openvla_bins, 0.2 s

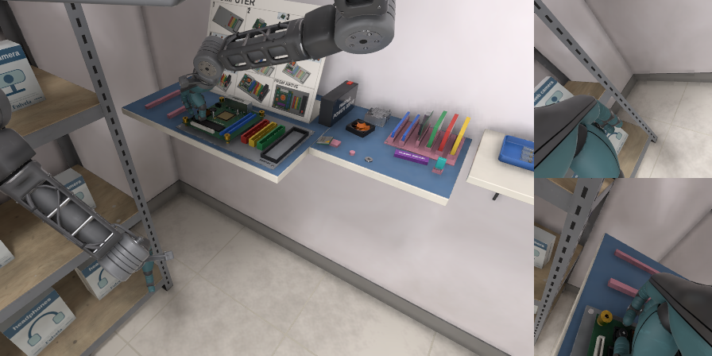R -204 -172 930, 0 77 63, -64 -48 60, 8, tips 17 30 106, 18 62 107, 7 44 66, -10 41 60. L -308 242 851, 0 77 64, 34 60 -72, 96, tips 15 12 123, 21 -106 124, 4 -106 125, -13 -107 122. Camera 1364, 0 -77 -64

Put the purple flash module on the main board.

128 128 128 128 128 128 22 128 129 128 128 128 128 128 129 130 128 128 129 128 128 128 128 128 128 255 128 128 128 128 128 128 128 128 128 128 128 128
